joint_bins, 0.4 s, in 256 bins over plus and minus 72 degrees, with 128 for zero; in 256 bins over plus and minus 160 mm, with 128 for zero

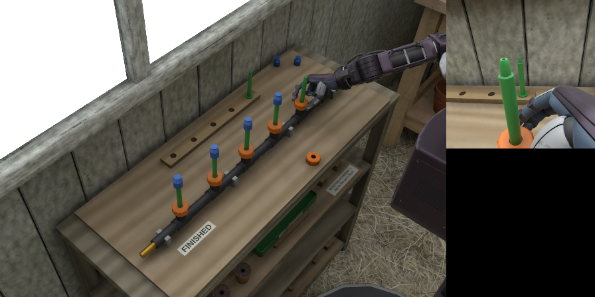R joints 80 68 -96 123 41 -32 105, 490 -129 972, 12 69 -71, 99 -17 0, 31, tips 9 18 104, 21 61 105, 6 63 105, -8 35 48, -18 33 43. Torso joints 661. Base. Camera -67 816 1960, 45 -50 -74, -74 -67 1

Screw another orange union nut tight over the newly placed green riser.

128 128 128 128 128 127 129 52 129 128 128 128 128 128 128 128 128 128 128 128 128 128 128 128 128 128 128
